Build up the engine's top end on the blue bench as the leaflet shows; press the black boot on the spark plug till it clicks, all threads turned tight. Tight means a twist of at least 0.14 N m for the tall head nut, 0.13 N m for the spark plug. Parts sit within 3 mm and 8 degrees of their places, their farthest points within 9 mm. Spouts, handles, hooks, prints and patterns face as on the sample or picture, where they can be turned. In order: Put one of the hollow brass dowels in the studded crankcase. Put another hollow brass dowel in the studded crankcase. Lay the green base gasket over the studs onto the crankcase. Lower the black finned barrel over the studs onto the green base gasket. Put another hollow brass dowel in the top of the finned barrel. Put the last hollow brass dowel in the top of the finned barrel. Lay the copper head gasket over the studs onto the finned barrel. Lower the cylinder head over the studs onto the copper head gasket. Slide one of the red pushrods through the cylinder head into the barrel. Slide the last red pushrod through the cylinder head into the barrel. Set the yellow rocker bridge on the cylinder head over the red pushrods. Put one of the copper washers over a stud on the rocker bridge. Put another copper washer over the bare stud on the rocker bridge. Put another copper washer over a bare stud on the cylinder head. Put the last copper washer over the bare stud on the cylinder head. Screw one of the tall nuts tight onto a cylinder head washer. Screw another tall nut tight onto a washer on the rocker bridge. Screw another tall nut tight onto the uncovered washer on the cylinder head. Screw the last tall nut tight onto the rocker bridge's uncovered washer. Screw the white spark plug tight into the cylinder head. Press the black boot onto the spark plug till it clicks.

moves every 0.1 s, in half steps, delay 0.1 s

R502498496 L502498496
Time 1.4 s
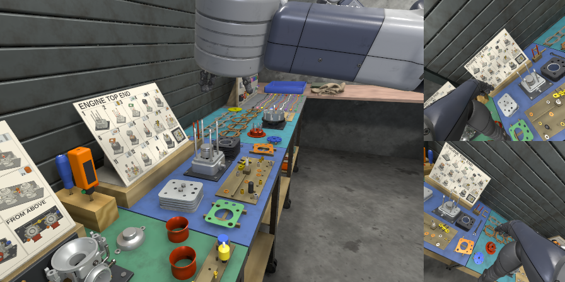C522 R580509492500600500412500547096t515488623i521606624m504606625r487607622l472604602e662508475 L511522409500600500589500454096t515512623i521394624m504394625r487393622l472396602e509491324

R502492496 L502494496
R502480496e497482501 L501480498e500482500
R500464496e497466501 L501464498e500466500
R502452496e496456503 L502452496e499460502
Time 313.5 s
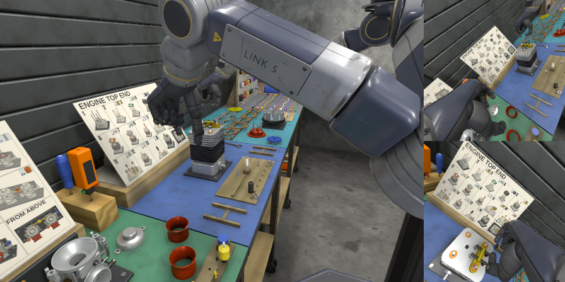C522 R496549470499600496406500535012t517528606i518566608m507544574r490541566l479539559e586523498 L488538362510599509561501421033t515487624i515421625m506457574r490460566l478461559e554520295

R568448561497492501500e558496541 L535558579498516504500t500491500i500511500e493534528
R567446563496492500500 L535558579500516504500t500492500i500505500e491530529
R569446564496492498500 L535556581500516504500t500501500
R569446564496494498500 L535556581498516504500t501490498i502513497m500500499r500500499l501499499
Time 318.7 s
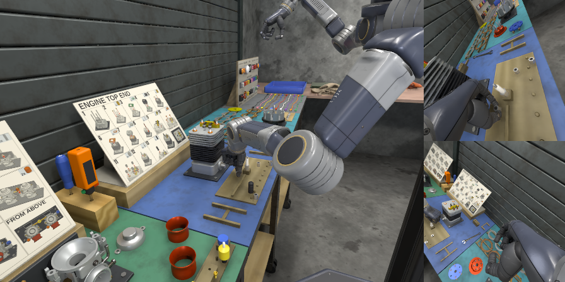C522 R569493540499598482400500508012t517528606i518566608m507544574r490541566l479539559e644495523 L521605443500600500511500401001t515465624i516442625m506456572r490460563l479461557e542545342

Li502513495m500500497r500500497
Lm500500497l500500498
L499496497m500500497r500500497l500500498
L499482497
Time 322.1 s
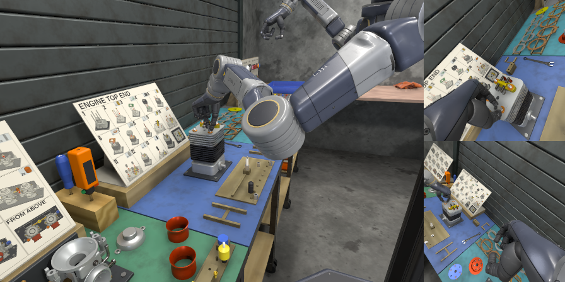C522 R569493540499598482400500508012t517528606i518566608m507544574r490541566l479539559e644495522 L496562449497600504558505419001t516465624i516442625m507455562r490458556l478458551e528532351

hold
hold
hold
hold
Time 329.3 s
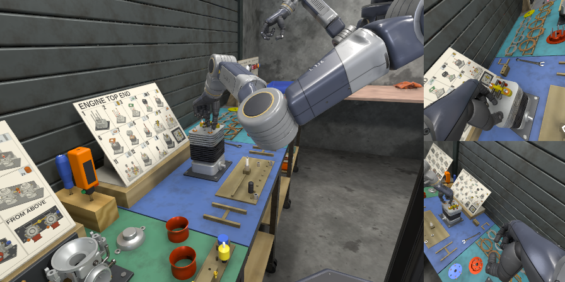C522 R569494541498598482400500508012t517528606i518566608m507544574r490541566l479539559e645495522 L496562452500600500550500413009t521471625i515437626m506457574r490460566l479461559e526529355

L498500448t491498500
L538502481500502500500t494498500
L555500520500502500500t498499500e501502512
L538498545
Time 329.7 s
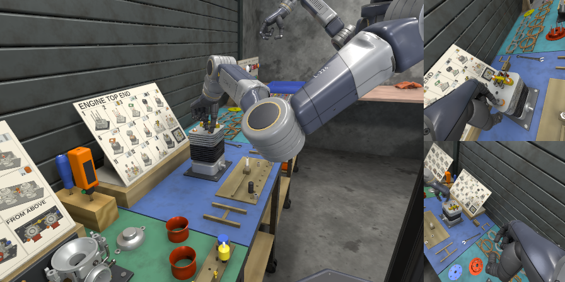C522 R568493539499598482400500507012t517528606i518566608m507544574r490541566l479539559e644495523 L496562445499600500550501413010t515470625i514433626m506457574r490460566l479461559e528532349

L512500550499506497500
L464496514
L447498477502502501500t501500500
L466500451502502501500t499500500
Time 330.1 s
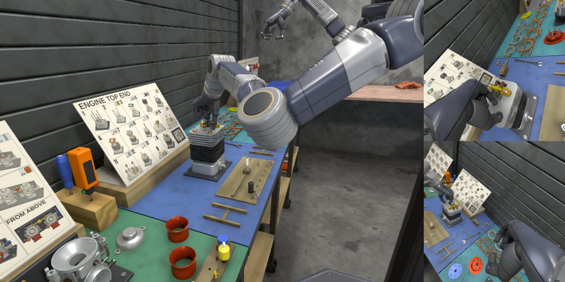C522 R570494541498598482400500508012t517528606i518566608m507544574r490541566l479539559e645495522 L496562453501600500547500412009t520471625i515437626m506457574r490460566l479461559e526529355

L497500445t491498499
L536500480500502500500t494498499
L556500518t499499500e502504510
L539498543500504500500i500501499
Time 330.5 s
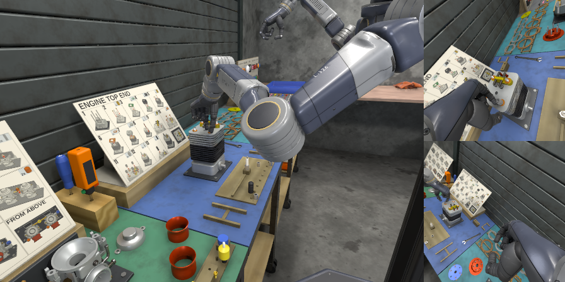C522 R568493539499598482400500507012t517528606i518566608m507544574r490541566l479539559e644495523 L496562445499600500547500412009t514470624i515434626m506457574r490460566l479461559e528531349

L513500551t501500500i501507498
L464496514500504500500
L446498479i500501500
L465500452
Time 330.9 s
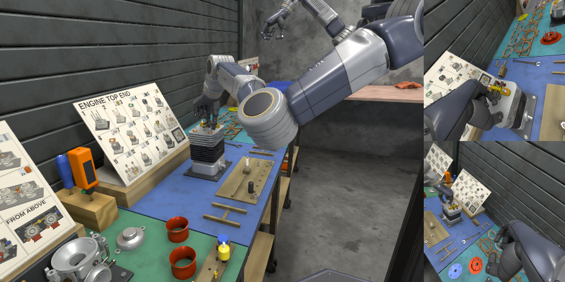C522 R570494541498598482400500508012t517528606i518566608m507544574r490541566l479539559e645495522 L496562452500600500544500410009t521471625i515437625m506457574r490460566l479461559e526529355

L495500446501500503500
L535502479500502500500t494498499
L557500516500504500500t499499500e503504508
L540498541
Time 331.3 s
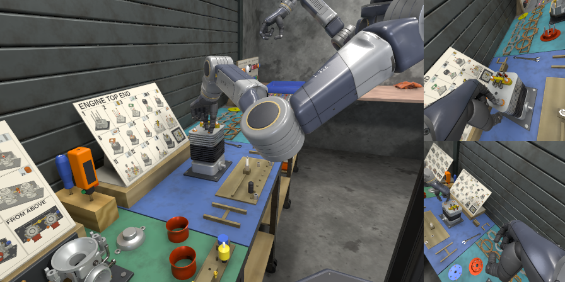C522 R568493539499598482400500507012t517528606i518566608m507544574r490541566l479539559e644495523 L496562445499600500544501410010t515470624i514432626m506457574r490460566l479461559e528531349

L511498547
L464496516500502500500
L446500479
L464500454502502501500
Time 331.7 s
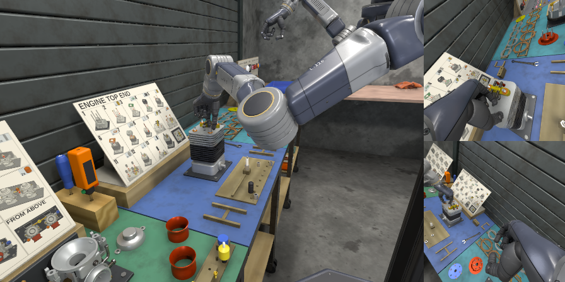C522 R570494541498598482400500508012t517528606i518566608m507544574r490541566l479539559e645495522 L496562452500600500541500409009t521470625i515437625m506457574r490460566l479461559e526529355

L493502446
L534502476500502500500t493498499
L558500514t498500500e504504506
L542498542500504500500
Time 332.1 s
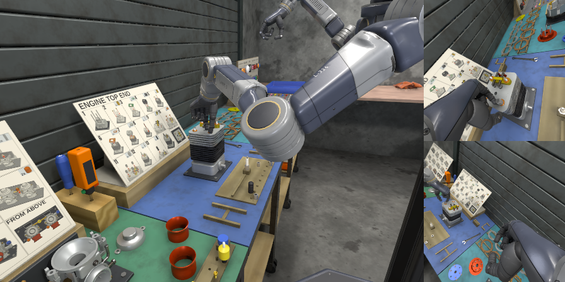C522 R567493539499598482400500507012t517528606i518566608m507544574r490541566l479539559e644495523 L496562445499600500541501409010t515469624i514433626m506457574r490460566l479461559e528531349

L514498549t501500500
L465496517500502500500t501500500
L445498480500504500500
L463500456
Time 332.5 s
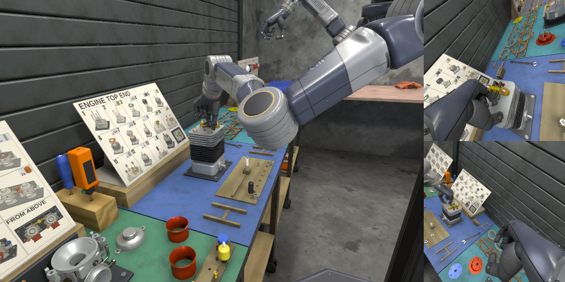C522 R570494541498598482400500508012t517528606i518566608m507544574r490541566l479539559e645495522 L497562452500600500538500408010t520471625i515437625m506457574r490460566l479461559e526529354

L494500448t491497499
L535500477500502500500
L558500512t499499500e503506504
L541498540501504498500i500501500
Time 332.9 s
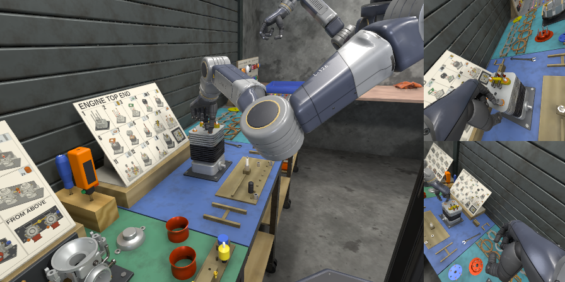C522 R568493540499598482400500507012t517528606i518566608m507544574r490541566l479539559e644495523 L496562445499600500539500408009t514470624i515434626m506457574r490460566l479461559e528531349

L522500552t501500500i501506499
L469496518500502500500
L446498483500502500500
L463498458502502501500
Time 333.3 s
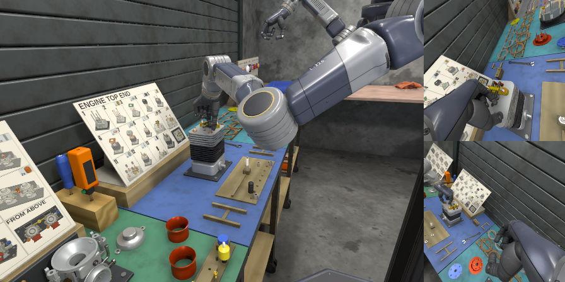C522 R570494541498598482400500508012t517528606i518566608m507544574r490541566l479539559e645495522 L497562452501600500535500406010t520472625i515437625m506457574r490460566l479461559e526529354

L491500449t492497499
L532502475500502500500t495497499
L557500510t499499500
L544498537498504499500e494492526
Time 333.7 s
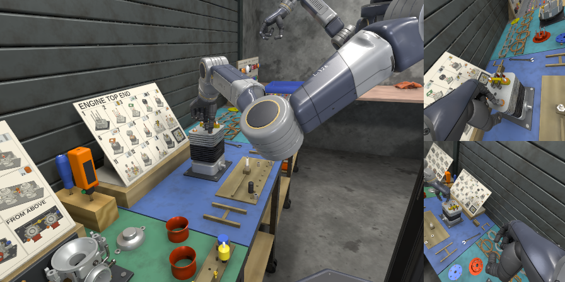C522 R568493540499598482400500507012t517528606i518566608m507544574r490541566l479539559e644495523 L496562445499600500535501406010t515469624i514432626m506457574r490460566l479461559e528531349

L517498548
L466496519500502500500
L444500487502504501500
L457500470
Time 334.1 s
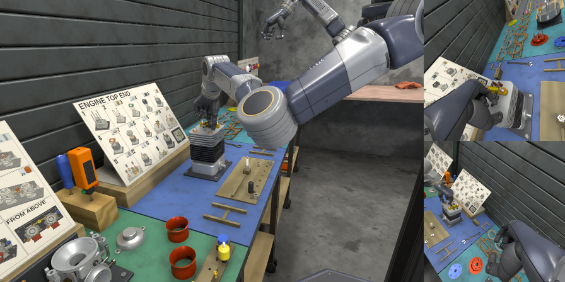C522 R570494541498598482400500508012t517528606i518566608m507544574r490541566l479539559e645495522 L497562452500600499532499405010t520471625i515437625m506457574r490460566l479461559e526528354

L476500466t491497499
L492500479500500500500t490495499
Lt498499500
L505496498
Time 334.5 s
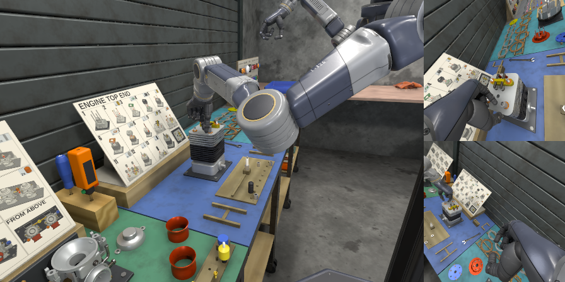C522 R568494540499598482400500507012t517528606i518566608m507544574r490541566l479539559e644495523 L492563447500600500532500405008t514469624i515437625m506457574r490460566l479461559e526529351

Lt502500500
Lt501500500
hold
L498500495
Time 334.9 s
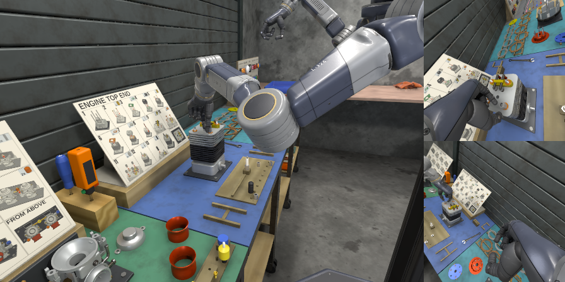C522 R569494540499598482400500508012t517528606i518566608m507544574r490541566l479539559e645495522 L493562448500600500532500405008t515469624i515437625m506457574r490460566l479461559e526529351

L498500495
hold
hold
L504500487
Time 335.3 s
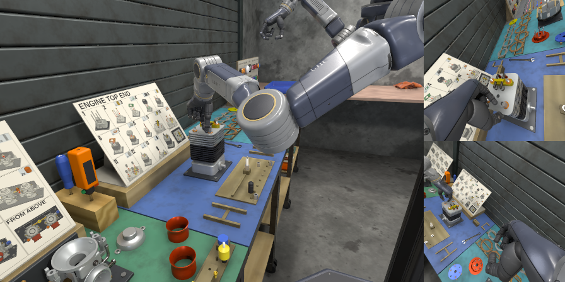C522 R568494540499598482400500508012t517528606i518566608m507544574r490541566l479539559e644495523 L492562447500600500532500405008t515469624i515437625m506457574r490460566l479461559e526529351

L512500479499500502500
L539500492497502512500
L560500513493502523500e503504504
L547500536492504527500
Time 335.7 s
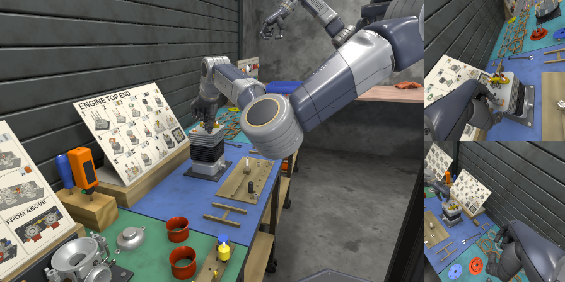C522 R568493540499598482400500508012t517528606i518566608m507544574r490541566l479539559e645495522 L496562445493600498532500405010t515469624i514432626m506457574r490460566l479461559e527530349

L521500548491506529500
L474498523490502531500
L450500489491502529500
L464502460492502530500
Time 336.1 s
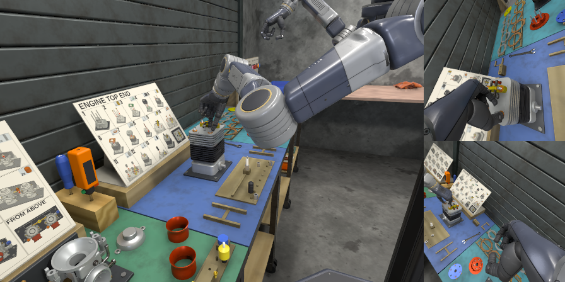C522 R569494541498598482400500508012t517528606i518566608m507544574r490541566l479539559e645495522 L497562452472595491529499404010t521472625i515437625m506457574r490460566l479461559e526528355

L491504449492502531500
L538506476492502530500t495498499
L563502508492502530500t499499500e505508522
L549500537491504529500
